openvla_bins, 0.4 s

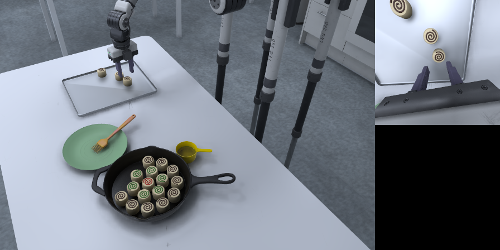R -256 -222 1357, 0 74 68, 79 -42 46, 43. Base. Camera 1590, 0 -73 -68

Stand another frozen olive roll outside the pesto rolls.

125 129 139 128 128 128 100 128 128 128
